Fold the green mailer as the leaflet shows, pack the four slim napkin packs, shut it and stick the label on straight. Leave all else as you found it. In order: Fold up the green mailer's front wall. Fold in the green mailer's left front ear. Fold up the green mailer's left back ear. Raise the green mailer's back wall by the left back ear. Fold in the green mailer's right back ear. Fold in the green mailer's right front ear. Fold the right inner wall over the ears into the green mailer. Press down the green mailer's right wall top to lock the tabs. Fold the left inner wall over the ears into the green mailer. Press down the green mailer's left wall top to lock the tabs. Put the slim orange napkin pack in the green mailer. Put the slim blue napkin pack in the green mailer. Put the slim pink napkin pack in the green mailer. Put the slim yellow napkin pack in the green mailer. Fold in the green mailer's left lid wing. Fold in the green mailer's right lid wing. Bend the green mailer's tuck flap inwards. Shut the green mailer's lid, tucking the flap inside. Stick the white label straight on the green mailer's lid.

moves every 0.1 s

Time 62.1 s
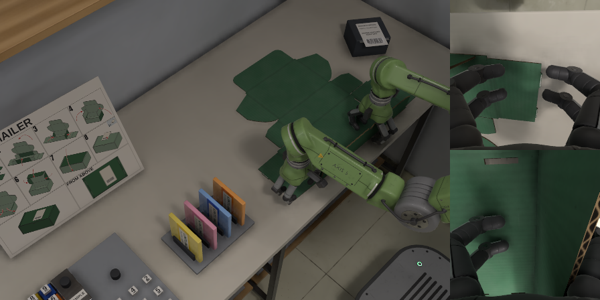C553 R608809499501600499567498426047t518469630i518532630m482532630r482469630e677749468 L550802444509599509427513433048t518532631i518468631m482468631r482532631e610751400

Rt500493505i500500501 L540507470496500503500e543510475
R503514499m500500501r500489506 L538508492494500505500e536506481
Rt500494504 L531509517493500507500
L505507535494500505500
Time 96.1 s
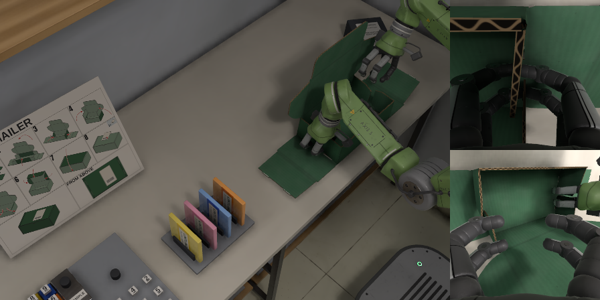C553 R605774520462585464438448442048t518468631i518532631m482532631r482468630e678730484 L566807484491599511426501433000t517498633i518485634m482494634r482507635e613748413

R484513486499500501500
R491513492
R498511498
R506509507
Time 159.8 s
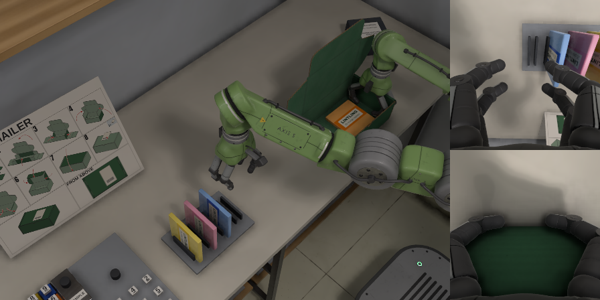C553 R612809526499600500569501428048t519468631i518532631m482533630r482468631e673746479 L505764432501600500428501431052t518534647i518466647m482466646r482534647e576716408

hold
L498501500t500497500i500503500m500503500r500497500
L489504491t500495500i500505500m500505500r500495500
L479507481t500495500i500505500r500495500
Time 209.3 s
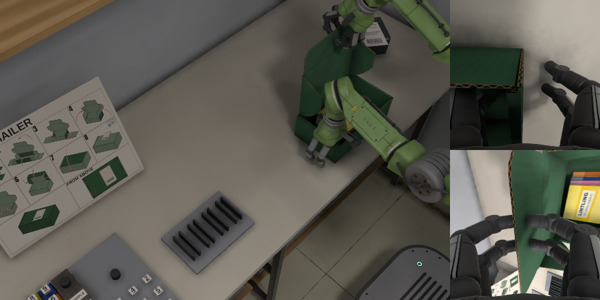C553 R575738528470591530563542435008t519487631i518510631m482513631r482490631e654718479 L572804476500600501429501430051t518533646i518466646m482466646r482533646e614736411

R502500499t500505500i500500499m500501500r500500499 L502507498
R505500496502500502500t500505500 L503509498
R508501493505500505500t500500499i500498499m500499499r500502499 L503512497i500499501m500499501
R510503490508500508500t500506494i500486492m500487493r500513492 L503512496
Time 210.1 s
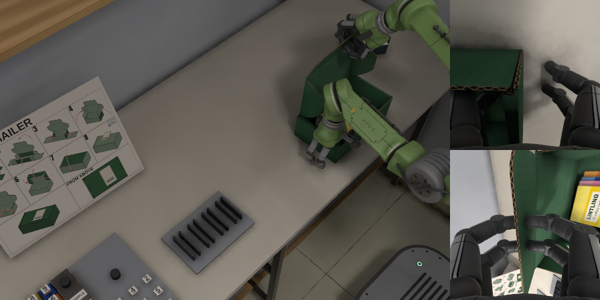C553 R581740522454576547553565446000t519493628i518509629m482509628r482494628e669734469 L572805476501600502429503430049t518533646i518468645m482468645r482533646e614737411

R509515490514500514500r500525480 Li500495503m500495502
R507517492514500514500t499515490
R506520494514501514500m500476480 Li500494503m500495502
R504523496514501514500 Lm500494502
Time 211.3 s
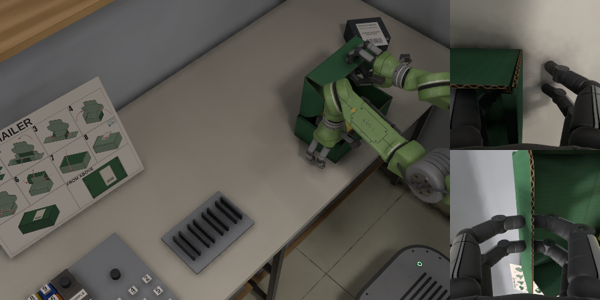C553 R585750518432527568518596480000t519494628i518508630m482509629r482494628e700752456 L572805476501600502429502430050t518533646i518467647m482467647r482533646e614737411

R500514499t500504498i500491495m500492496r500508497 Li500491502
R502519498t500499500i500499500m500499500r500501500 Lm500492501
R501522499496500496500i500501500m500501500r500501500 Lm500492501
R499522500495500495500t500499500i500501499m500501499r500499500 Lm500491501
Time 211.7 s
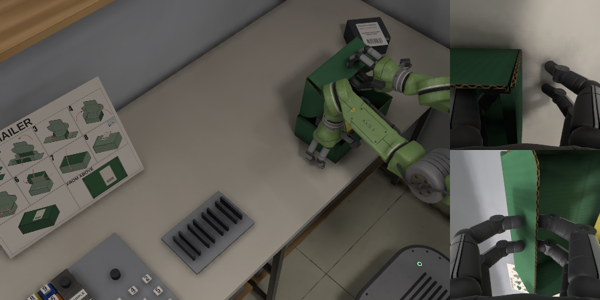C553 R586755517433529568520596479003t519492629i518511633m482512631r482492628e701752456 L572805476501600503429503430051t518533646i518467646m482467647r482533646e614737411

R498517501495501494500t500498500i500501498m500501498r500499500 Li500491502
R499512500494501494500t500494501i500504497m500503497r500494501
R503501497492500492500t500486502i500510496m500510497r500486503
R506490493489500489500t500479504i500517496m500517497r500478503
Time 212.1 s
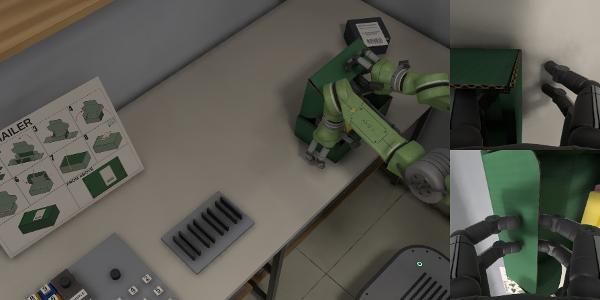C553 R587758516436540565527592471016t519485629i518517631m482517630r482485628e700751456 L572805476501600502429503430051t518533646i518466646m482466647r482533646e614737411

R506478493486500486500t499477503i500518498m500519501r500474502
R505470494484500484500t500489502i500511501m500510501r500478501 L504510498i500491502
R508463492482500483500t500498501m500503501r500492500 L503496498
R510460490481500482500i500500501r500503500e453470515 L503479498
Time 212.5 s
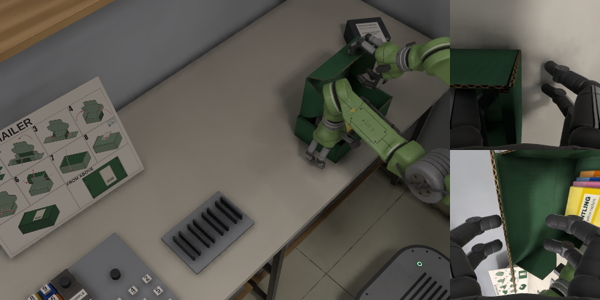C553 R590748512447565554545576453051t519466632i518533630m482533630r482460630e688744459 L572804475502600501429502430055t518533646i518462648m482462648r482533646e614736411

R508459492480500480500t500502498r500508500 L501459500i500497501m500497500
R502460498479500478500t500501498 L501449500i500505499m500505499
R492472509479500478500 L499451495i500507498m500507499
R482483520480500480500 L495454491i500506498
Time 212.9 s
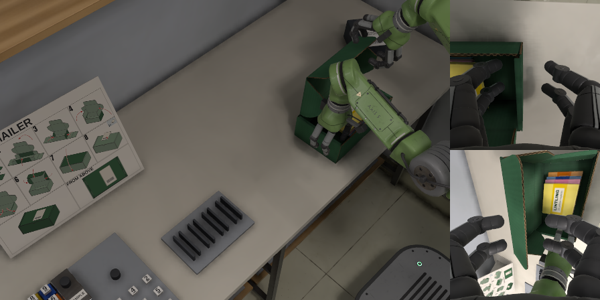C553 R591734511470590531563544435048t519468630i518532630m482532630r482467630e667724469 L572786475500600501429500430055t518533646i518462647m482463647r482533646e614729411

R475497527483500483500e472464521 L487462483e496489497
R470510531486500486500 L478473471i500502500
R470517531488500488500 L474482463
R475515525491500492500 L476486464
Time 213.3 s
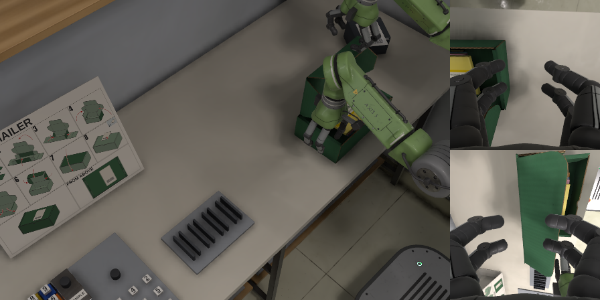C553 R580737523491599510569513429048t519468630i518532630m482532630r482468630e648705484 L564773465500600501429501430052t518533646i518466647m482465647r482533646e613725407

R485511516495500496500 L484491474
R495505507498500499500 L494495487
L501498496
hold
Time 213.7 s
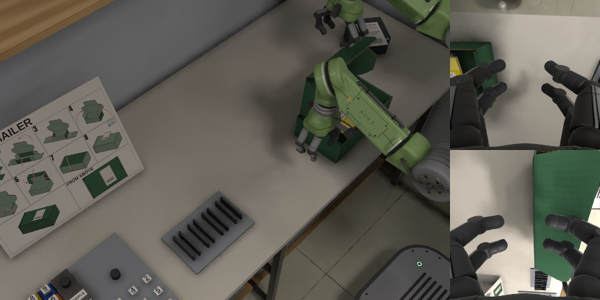C553 R576740527496600505570506428048t519468630i518532630m482532630r482468630e643701488 L559771458500600500429501430051t518533646i518466647m482465647r482533646e613724404

hold
hold
R500500499
L500500501
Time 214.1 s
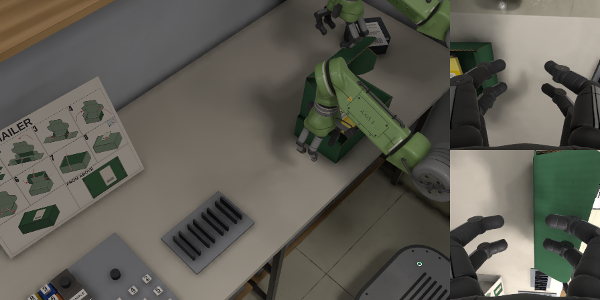C553 R576740527495600505570507428048t519468630i518532630m482532630r482468630e643701488 L559771458500600500429500430051t518533646i518466647m482465647r482533646e613724405

hold
hold
hold
R509511490499499499500
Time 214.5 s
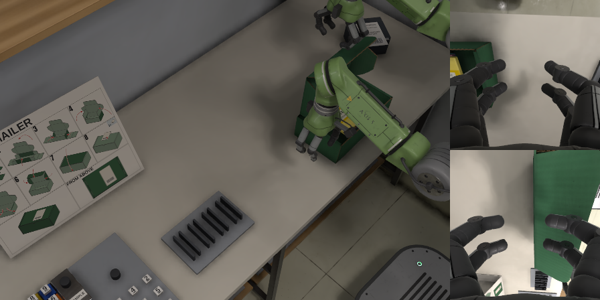C553 R576740527495600505570507429048t519468630i518532630m482532630r482468630e643701488 L559771458500600500429500430051t518533646i518466647m482465647r482533646e613724405

R516521481499498499500
R518523481
R514518486 L502499499
R510517491
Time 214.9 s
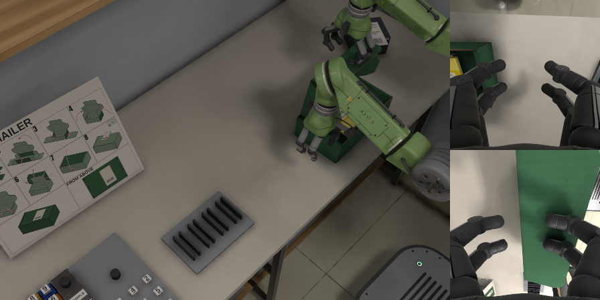C553 R582749520496600504571506430048t519468630i518532630m482532630r482468630e649709483 L559771458500600500429500430051t518533646i518466647m482465647r482533646e613724405

R507518494
R505518496i500500501m500500501
R506518495i500501501
R512519489
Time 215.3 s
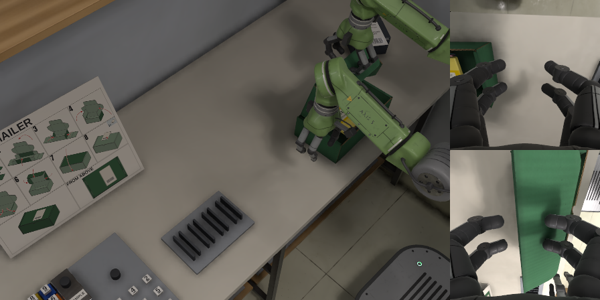C553 R584756518496600504571506430048t519468630i518531630m482531630r482468630e652714481 L559771458500600500429500430051t518533646i518466647m482465647r482533646e613724405

R518520484501500501500
R519520483503500503500i500501501
R518519484505500505500i500501501m500501501
R516519485507500506500m500501502
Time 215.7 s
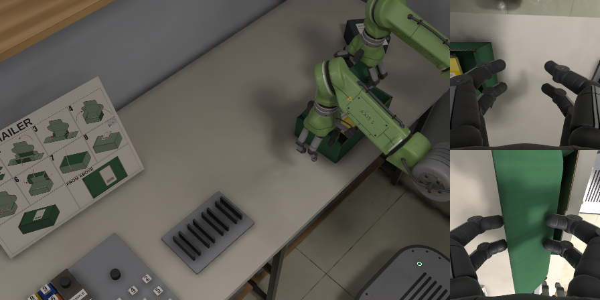C553 R591763511490599509570513430049t519467630i518533631m482532630r482468630e662724475 L559771458500600500429500430051t518533646i518466647m482465647r482533646e613724405

R514519487507500507500
R509513492505500505500i500499499
R504506497t500501501
hold
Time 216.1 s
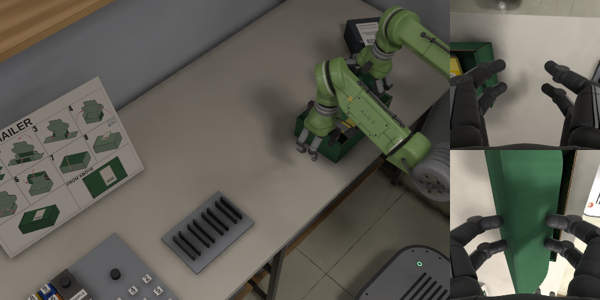C553 R594767508485598515570522431049t519467631i518532631m482533632r482467630e670732470 L559771458500600500429500430051t518533646i518466647m482465647r482533646e613724405

Rm500499500r500501501
R501503500t500502500
R505510496503500503500
R510518492506500507500i500499500m500498499
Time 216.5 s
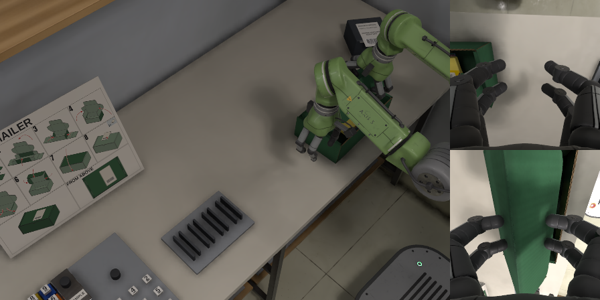C553 R595769507482597518569525432049t519468631i518533630m482534632r482468631e671733469 L559771458500600500429500430051t518533646i518466647m482465647r482533646e613724405

R511523490508500508500
R510522492508500508500m500497499
R507520494507500507500t499502500i500498500m500497499r500500499
R505517497505500505500
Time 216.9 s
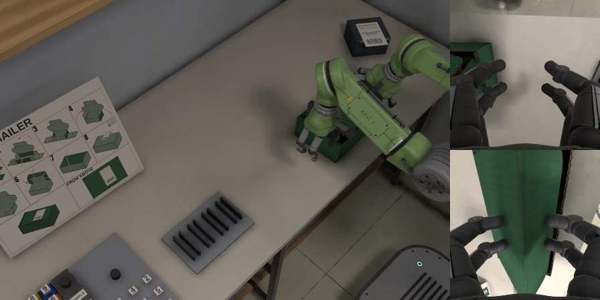C553 R598777504472592528566540436049t518468631i518533631m482533631r482468631e684742462 L560771458500600500429500430051t518533646i518466647m482465647r482533646e613724405

R503515498503500503500m500496499
R502513499i500497500
R501508499501500501500
R501503499
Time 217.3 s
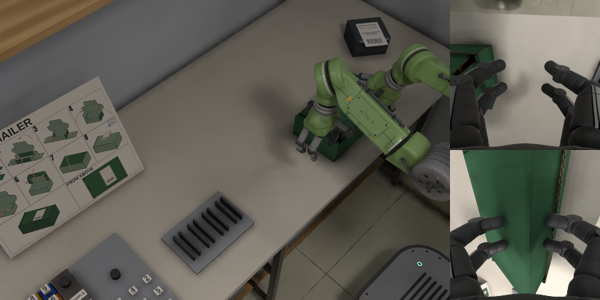C553 R598781504470590530565543437049t518467631i518533631m482532631r482468630e688744461 L559771458500600500429500430051t518533646i518466647m482465647r482533646e613724405

Rt500502501
Ri500497499m500497499
R501500500499500500500t500501504i500501504m500500504r500497505
R502500498496500497500t501496512i500507513m500504512r500491512
R504499497493500493500t501486518i500514518m500514518r500487515
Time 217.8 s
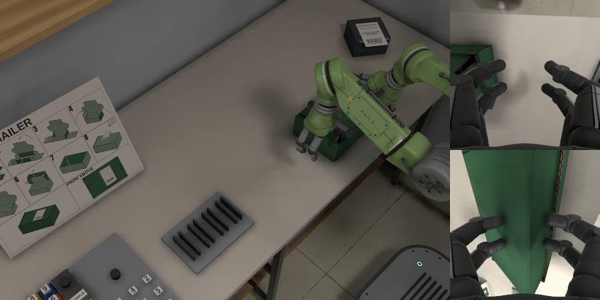C553 R599780504471591528565541436053t518466636i518535637m482533636r482464636e687744461 L559771458500600500429500430051t518533646i518466647m482465647r482533646e613724405

R505498495491501490500t502487514i500511511m500513512
R506497495490501489500t502494506i500505503m500507504r500496505
R506498495489500489500t501500500
R506499495489500490500t501504497
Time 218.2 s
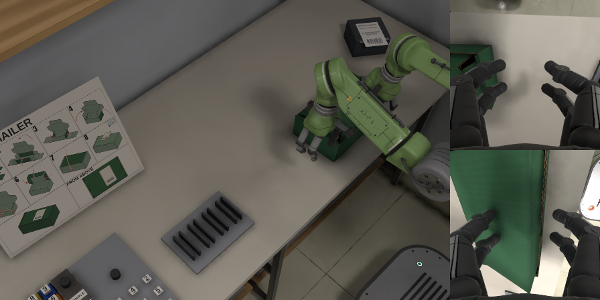C553 R601779501485598516569522431077t519452650i518545647m482545647r482454646e680739464 L559771458500600500429500430051t518533646i518466647m482465647r482533646e613724405

R506500495491500491500t500506496
R507502495492500492500t499509498i500482498m500482498r500518498
R506505495494500494500t499521496i500463492m500464492r500537492
R506508495495500496500t499522496i500465491m500465491r500537491
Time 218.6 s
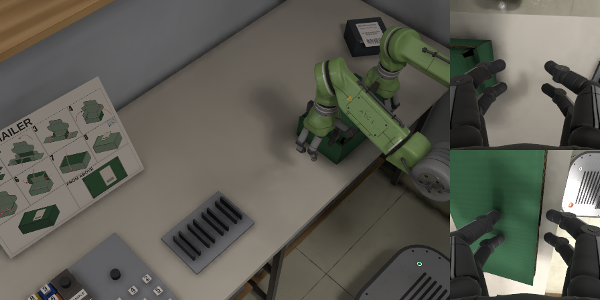C553 R604780499496600505571507430049t519464646i518529645m482529645r482468645e676735467 L559771458500600500429500430051t518533646i518466647m482465647r482533646e613724405

R504509496496500496500t499490501i500517502m500517502r500485502
R502509498497500497500t500480503i500532505m500533505r500470506
R501510499498500498500t500476502i500531504m500531504r500472504
R501510500t500492500i500511500m500511500r500486500
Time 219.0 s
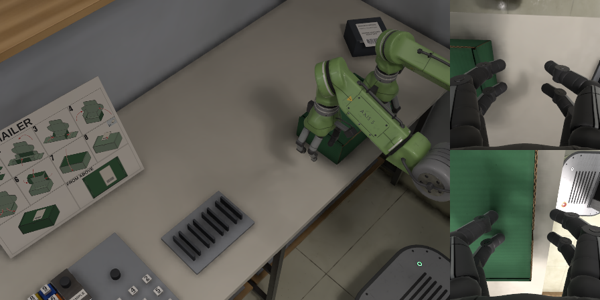C553 R605784498500600500571500430075t519454647i518545647m482545647r482459647e675735467 L559771458500600500429500430051t518533646i518466647m482465647r482533646e613724405

R501509500t500500499i500501500m500501500r500491500
R502511500t500503500i500498500r500490501
Rt500504500r500489501
Rm500499500r500488501
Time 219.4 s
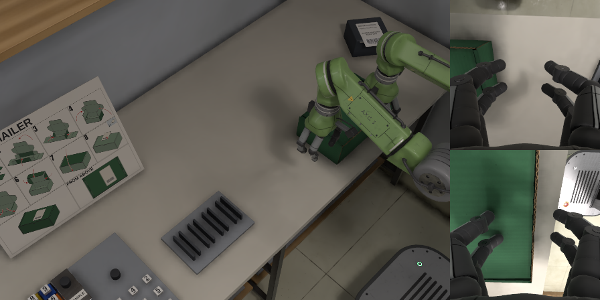C553 R605785498498600501571503430078t519452646i518546647m482546647r482459645e675736467 L560771458500600500429500430051t518533646i518466647m482465647r482533646e613724405

R501510500t500504500r500488501
Rt500505501r500487502
R502507500t500505500i500498499m500498499r500496497
R503495501t500509493i500492491m500492491r500505489
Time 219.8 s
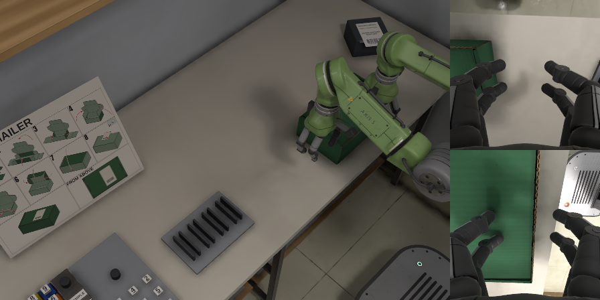C553 R604785498497600502571503430077t518452647i518545647m482545647r482458645e675736467 L560771458500600500429500430051t518533646i518466647m482465647r482533646e613724405

R503480505499501497500t500513488i500488485m500488485r500509485
R506468518501503500500t500512486i500490486m500490486r500506493
R511469531503505501500t500503495i500497493m500497493r500504495
R515479541504506502500i500499497m500499497
